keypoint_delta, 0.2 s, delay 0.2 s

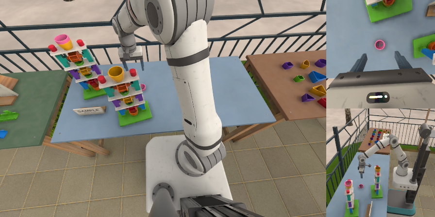R -158 492 531, 0 100 0, -99 0 -13, 77. Base. Camera 704, 0 87 49, 100 0 0

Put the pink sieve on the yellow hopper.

R503595524501500501501500501
